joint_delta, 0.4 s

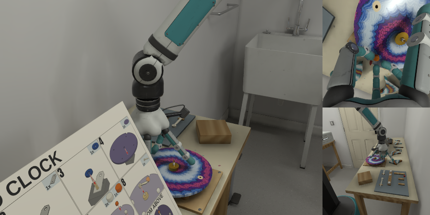R joints -34 58 84 0 38 -50, 558 336 50, 0 -1 -100, 10 99 -1, 25, tips 0 -20 132, 111 -36 131, 12 17 132, -12 17 133, -112 -36 130. Torso joints 835. Base. Camera 192 906 524, 45 -78 -43, -86 -50 1

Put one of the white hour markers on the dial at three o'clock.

R500492504500504500499t500500500i503499497m500499500r500499500l499500499 B500500500
